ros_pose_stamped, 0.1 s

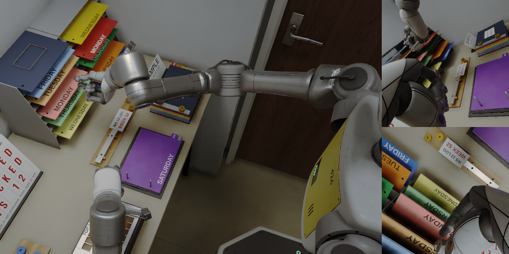R 826 -146 258, 98 0 -21, -21 0 -98, 0, tips 17 39 135, 17 63 136, 7 47 80, -11 44 71. L 618 90 161, 13 -23 -96, -49 83 -27, 0, tips 25 -67 94, 24 -59 109, 6 -43 69, -11 -41 63. Base. Camera 346 483 1128, 12 -56 -82, -95 -31 8
right_pose: {position: {x: 0.8257, y: -0.1462, z: 0.2577}, orientation: {x: -0.549, y: 0.552, z: -0.445, w: 0.443}}
right_gripper: {position: 0.0001}
right_thumb: {thumb_x: 0.0165, thumb_y: 0.0386, thumb_z: 0.1346}
right_index: {index_x: 0.0174, index_y: 0.0625, index_z: 0.1359}
right_middle: {middle_x: 0.0070, middle_y: 0.0473, middle_z: 0.0797}
right_ring: {ring_x: -0.0107, ring_y: 0.0436, ring_z: 0.0711}
left_pose: {position: {x: 0.6181, y: 0.0899, z: 0.1605}, orientation: {x: -0.259, y: 0.956, z: -0.131, w: 0.034}}
left_gripper: {position: 0.0000}
left_thumb: {thumb_x: 0.0249, thumb_y: -0.0668, thumb_z: 0.0943}
left_index: {index_x: 0.0240, index_y: -0.0588, index_z: 0.1093}
left_middle: {middle_x: 0.0059, middle_y: -0.0431, middle_z: 0.0691}
left_ring: {ring_x: -0.0109, ring_y: -0.0411, ring_z: 0.0630}
base: {forward: 0.0000, left: 0.0000, turn_left: 0.000}

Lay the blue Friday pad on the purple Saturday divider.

right_pose: {position: {x: 0.8636, y: -0.1525, z: 0.2596}, orientation: {x: -0.548, y: 0.548, z: -0.448, w: 0.446}}
right_gripper: {position: 0.0000}
right_thumb: {thumb_x: 0.0167, thumb_y: 0.0388, thumb_z: 0.1348}
right_index: {index_x: 0.0174, index_y: 0.0624, index_z: 0.1359}
right_middle: {middle_x: 0.0070, middle_y: 0.0473, middle_z: 0.0798}
right_ring: {ring_x: -0.0107, ring_y: 0.0438, ring_z: 0.0710}
left_pose: {position: {x: 0.6183, y: 0.0898, z: 0.1604}, orientation: {x: -0.259, y: 0.956, z: -0.131, w: 0.034}}
left_thumb: {thumb_x: 0.0239, thumb_y: -0.0658, thumb_z: 0.1044}
left_index: {index_x: 0.0231, index_y: -0.0512, index_z: 0.0748}
left_middle: {middle_x: 0.0059, middle_y: -0.0431, middle_z: 0.0693}
base: {forward: -0.0001, left: -0.0001, turn_left: 0.000}
